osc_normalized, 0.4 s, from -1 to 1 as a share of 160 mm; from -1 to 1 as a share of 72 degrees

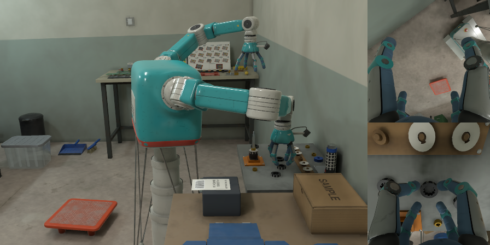R 397 -312 30, 0 -1 -100, -86 -51 1, 43, tips 0 -28 123, 28 0 122, 0 28 123, -28 0 122. L 489 275 295, 0 0 -100, 0 -100 0, 126, tips 0 73 123, 73 0 123, 0 -73 123, -73 0 123. Base. Camera -206 -1588 583, 18 95 -28, 98 -19 -4

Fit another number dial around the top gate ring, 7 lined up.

[-0.003, -0.004, -0.090, 0.000, 0.000, 0.000, 0.33, 0.000, -0.002, 0.006, 0.010, 0.000, 0.007, 0.000, 0.004, 0.007, -0.004, 0.000, 0.007, 0.000, 0.000, 0.000, 0.000, 0.000, 0.000, -1.00, 0.000, 0.000, 0.000, 0.000, 0.000, 0.000, 0.000, 0.000, 0.000, 0.000, 0.000, 0.000, 0.000, 0.000, 0.000]
